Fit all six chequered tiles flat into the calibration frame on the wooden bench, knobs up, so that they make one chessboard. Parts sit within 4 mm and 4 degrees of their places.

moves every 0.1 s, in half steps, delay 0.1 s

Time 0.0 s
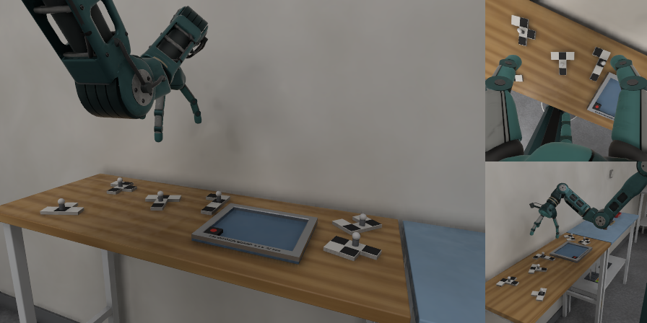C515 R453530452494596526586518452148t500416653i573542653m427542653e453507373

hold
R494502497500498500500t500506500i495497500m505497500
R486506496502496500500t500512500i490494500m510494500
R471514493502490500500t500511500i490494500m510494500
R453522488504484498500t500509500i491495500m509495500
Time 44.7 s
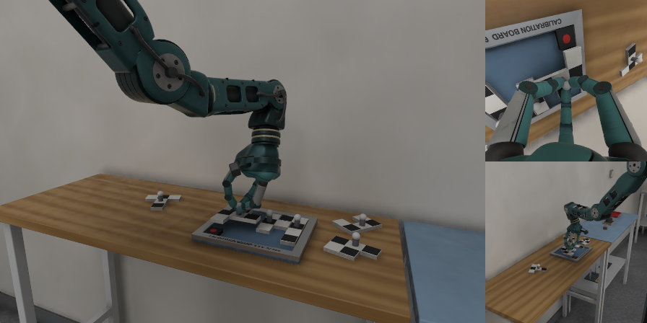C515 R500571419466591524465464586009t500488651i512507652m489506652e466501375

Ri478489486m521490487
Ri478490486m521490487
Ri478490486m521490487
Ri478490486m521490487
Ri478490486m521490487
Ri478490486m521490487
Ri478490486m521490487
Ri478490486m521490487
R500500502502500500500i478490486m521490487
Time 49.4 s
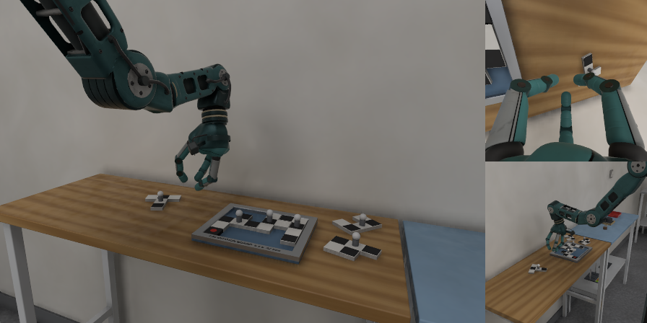C515 R469563441462590520440459569029t500477652i520512652m481511652e451504382

R425512554504482498500
R436514547502484498500
R452518535502488498500
R467518524502492500500
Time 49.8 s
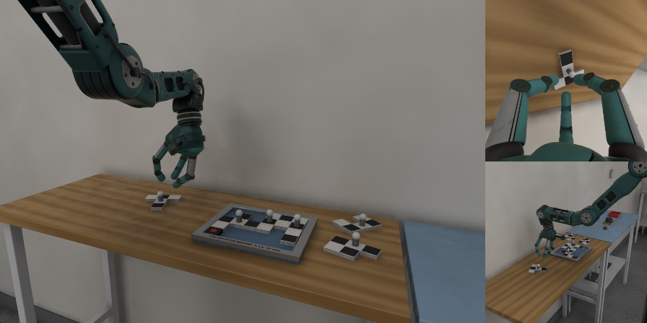C515 R453566453461591517431459560029t500477652i520512652m481511652e444501390

R482516514502496500500
R493510505
R498506500
hold
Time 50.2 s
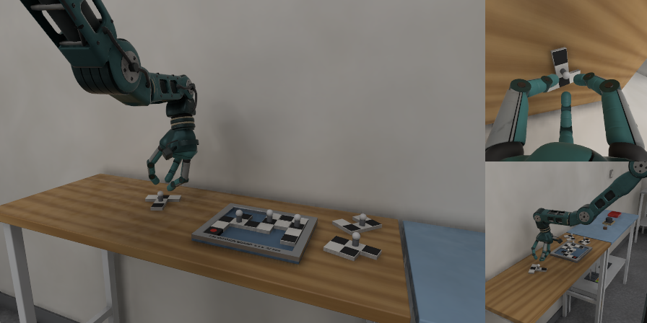C515 R450569455461591516429459558029t500477652i520512652m481511652e442499393

hold
hold
R496510502
R492520503
R487528507
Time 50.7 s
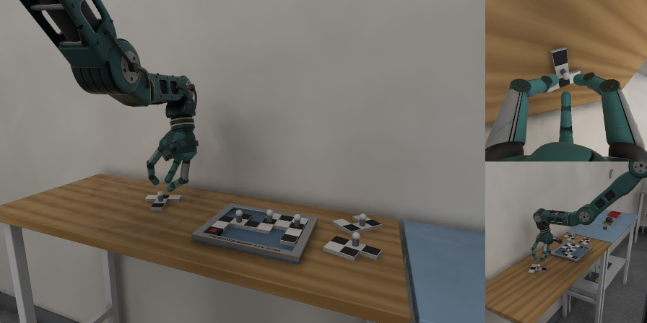C515 R449570455461591517429459558029t500477652i520512652m481511652e442499393

R485530508
R487526507
R492518503
hold
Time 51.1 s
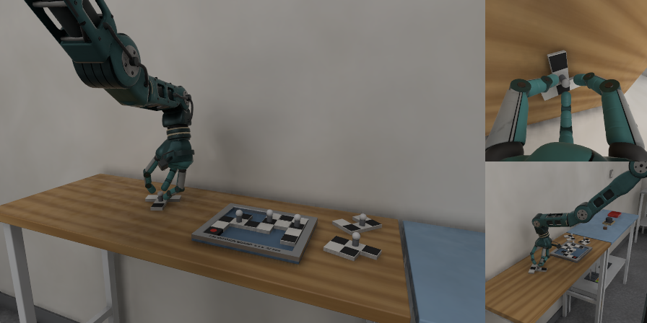C515 R446576456461590516429459558029t500477652i520512652m481511652e441496396

hold
R500500500
hold
hold
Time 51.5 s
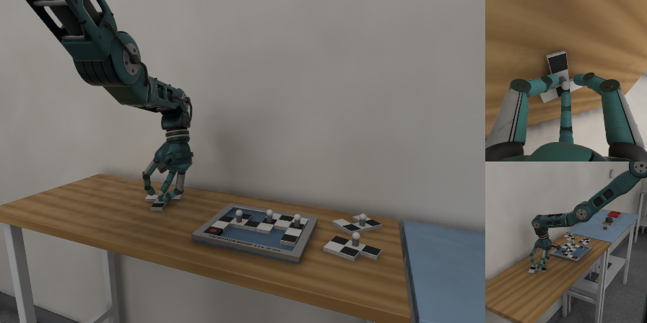C515 R446578457461590517429459558029t500477652i520512652m481511652e441495397

Rt500502500i498499500m502499500
Rt500505500i496498500m504498500
hold
Rt500505500i496498500m504498500
Rt500504500i496498500m504498500
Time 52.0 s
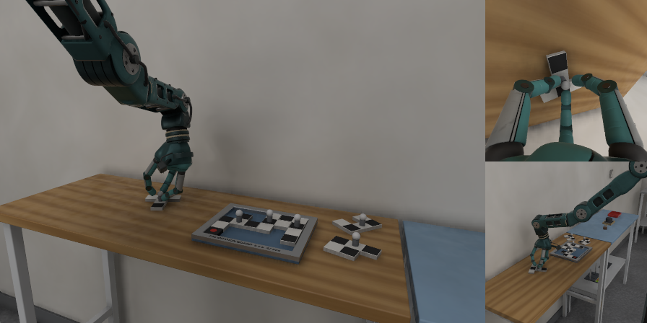C515 R446577457461591517429459558021t500482652i517510652m484509652e441495397

Rt500504500i496498500m504498500
Rt500504500i496498500m504498500
Rt500505500i496498500m504498500
Rt500499500i498499500m501500500
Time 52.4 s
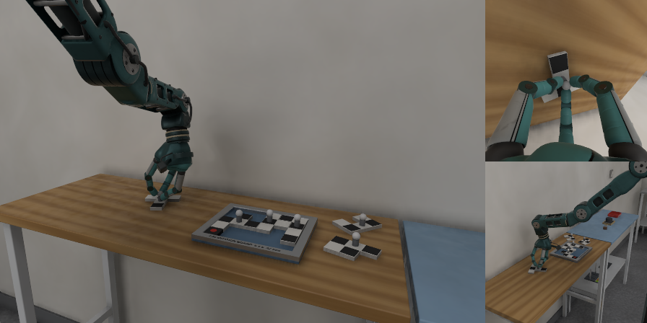C515 R446578457461591517429459558013t500486653i513508653m487507653e441495397

Rt500506497i492495496m508495496
Rt500512493i484491490m516491490
Rt500518490i479488485m522488485
R500498500t500516491
R500486500
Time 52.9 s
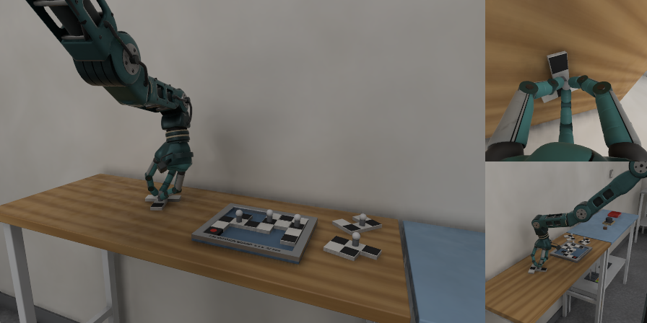C515 R446578457461591517429459558009t500487652i511506652m489506652e441495397

R502470500500502500500i481489487
R508452499502508500500
R514440500504516500500
R522446499504526500500
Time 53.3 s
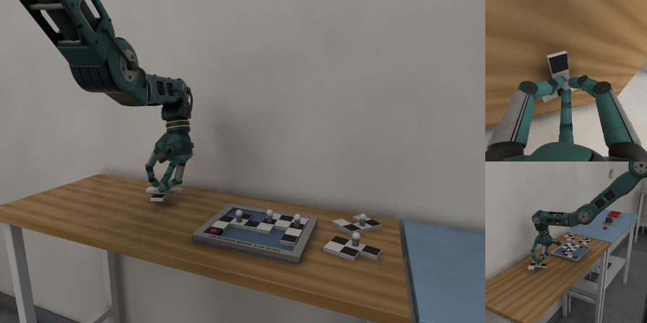C515 R447570457462590519432458560009t500487652i511506652m489506652e441498394

R528460501506532501500
R532474502508536501500
R534484500508538501500
R532490500506538503500
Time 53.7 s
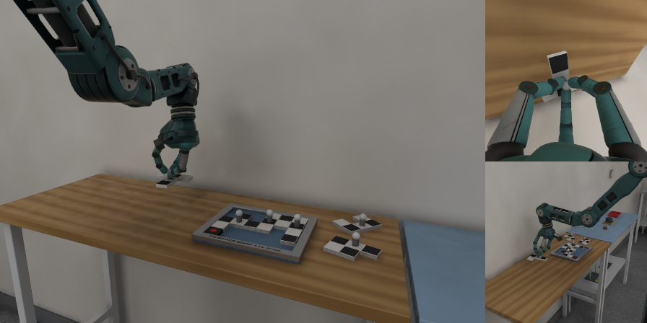C515 R454562457468589532448455573009t500487652i511506652m489506652e442502389

R532492498506538503500
R532494498506536501500
R532494498508536501500
R531494496506538503500
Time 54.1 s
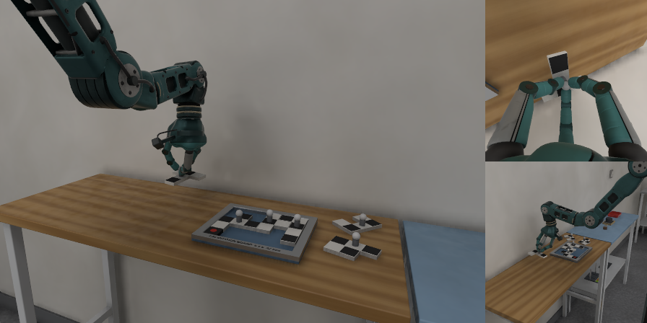C515 R461560457478587544471451582009t500487652i511506652m489506652e444504385

R533496494506538503500
R533496494506538503500
R531496492506538503500
R531496492506536503500
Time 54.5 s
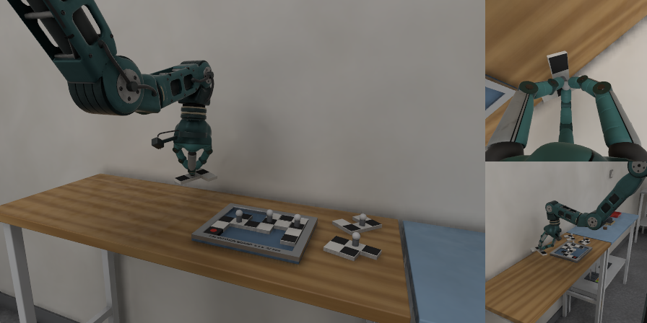C515 R468559456490585552496447585009t500487652i511506652m489506652e446507381

R531496490504536502500
R532496488504538502500
R530496487504538502500
R530496487504538502500
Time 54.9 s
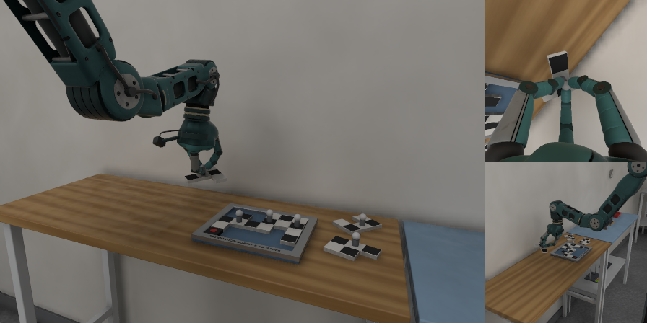C515 R476558454504583556521445581009t500487652i511506652m489506652e447508378

R530498485502538504500
R528500483502538504500
R528498483502538504500
R528498483502536502500
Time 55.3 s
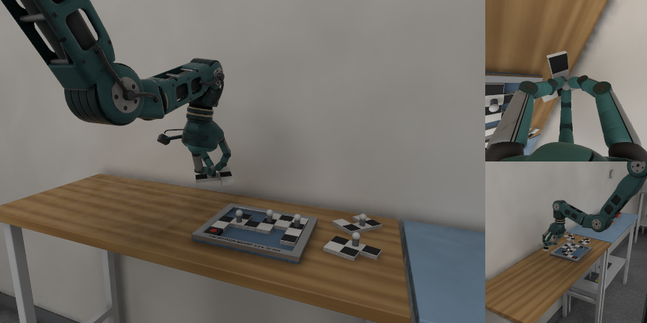C515 R482558450518582554544444570009t500487652i511506652m489506652e447510375

R528498481502536502500
R527500479502538504500
R527500479500538504500
R525500479500538504500
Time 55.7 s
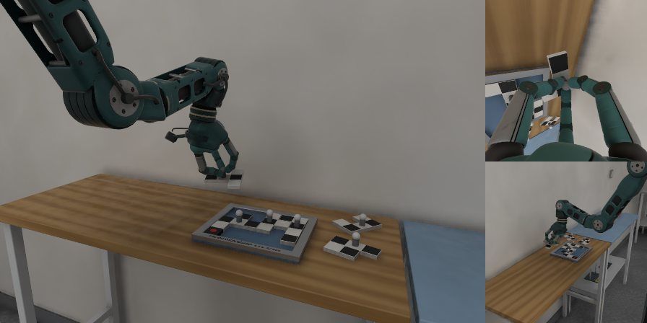C515 R489558446530582548564445554009t500487652i511506652m489506652e448511373

R525502477500538504500
R525502475500538504500m520487486
R525500477500538504500m519487486
R523500475500538504500m519487486
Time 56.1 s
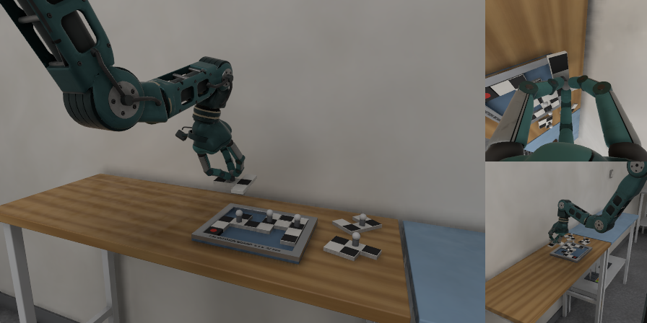C515 R494558441540584537578448534009t500487652i511506652m489506652e449511371

R523502475500538502500m519487486
R523504473500538502500m519487486
R521502472500536504500m519487486
R521502472500536504500m519487486
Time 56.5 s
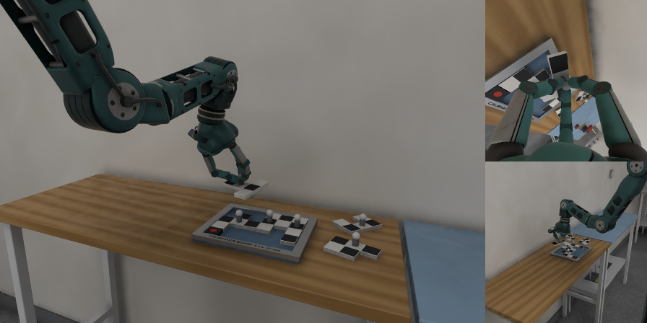C515 R500559434547585524586450511009t500487652i511506652m489506652e449511370

R521504472500538504500m519487486
R519504472500538504500m519487486
R520504470500538504500m519487486
R520504470498538504500m519487486
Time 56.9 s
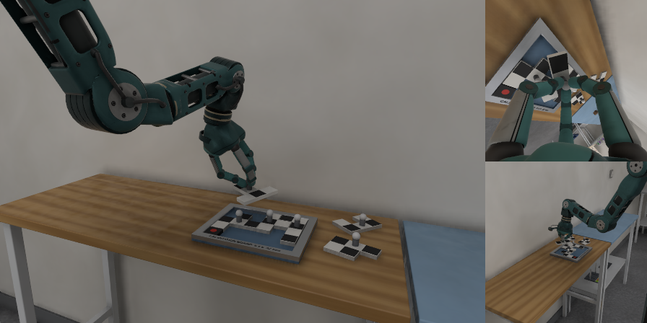C515 R504560428549587510587452486009t500487652i511506652m489506652e451512369

R520504470500538504500m519487486
R520502470500538502500m519487486
R520504470500538502500m519487486
R520504470500538504500m519487486
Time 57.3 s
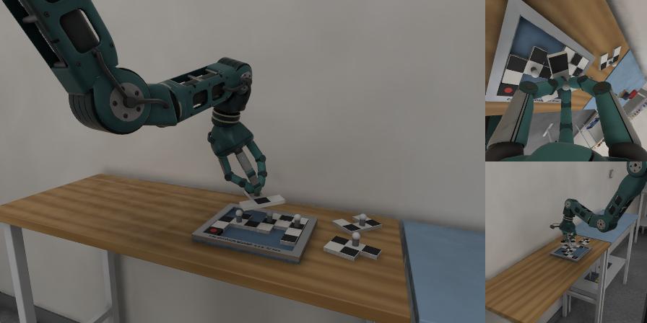C515 R508561421548588496581454462009t500487652i511506652m489506652e452511368

R518504468500536504500m519487486
R518504470500536502500m519487486
R518504470500538502500m519487486
R518504470502538504500m519487486
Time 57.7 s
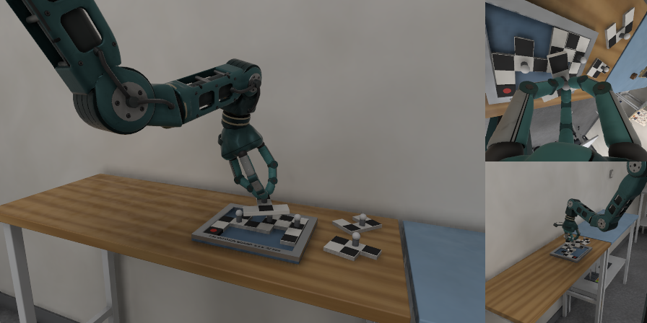C515 R512562414542589483568456441009t500487652i511506652m489506652e454511367

R518508470502536504500m519487486
R515514472500534502500m519487486
R513520473500530502500m519487486
R510526479500524502500m519487486
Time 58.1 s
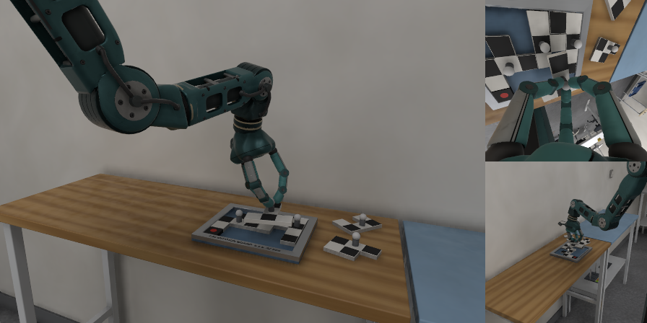C515 R515564407534590473551458425009t500487652i511506652m489506652e456511365

R506532485500518500500m519486486
R503528492m519486486
R500522496500502500500m519486486
R500510500m519486486
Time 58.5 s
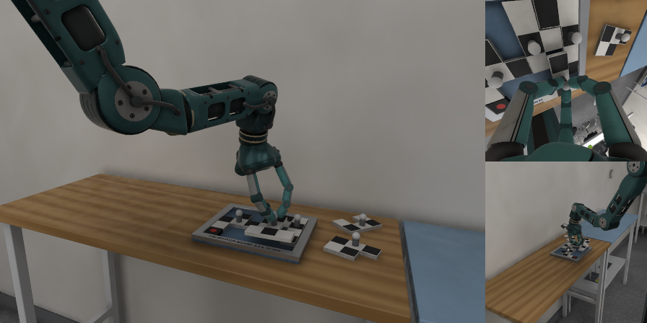C515 R517570404530590469543458420009t500487652i511506652m489506652e457511364

Rm519486486
Ri482488487m519486486
R500500500i482488487m519486486
Ri482488487m519486486
Ri482488488m519486487
Ri482488488m519486486
R500500500500502502500i482488488m519486486
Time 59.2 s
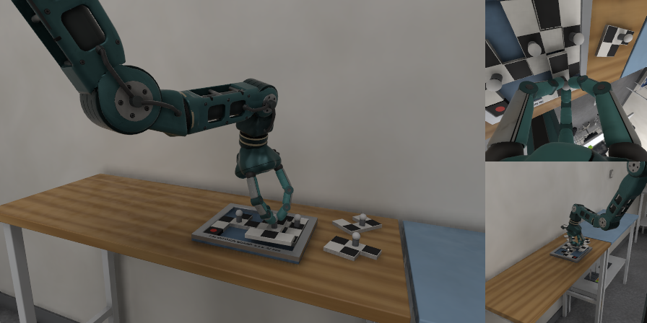C515 R517571404530590469543459420009t500487652i511506652m489506652e457511364

R502502498i482488488m519486486
R504504498498500502500i482488487m519486486
R502506498498500504500i482488487m519486486
R500506500i482488488m519486486
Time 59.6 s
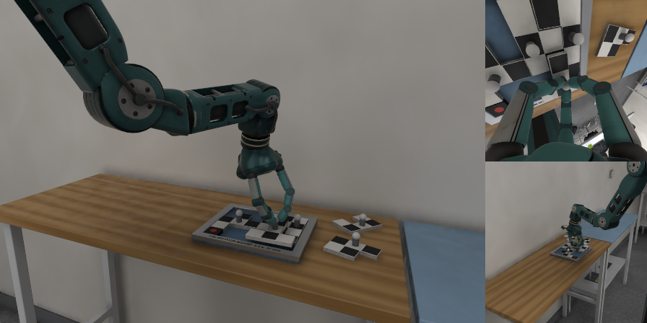C515 R517572404529590468543458420009t500487652i511506652m489506652e458510365

R500508500i482488488m519486486
R500510500i482488488m519486486
R500512500i482488488m519486486
R500510500i482488488m519486486
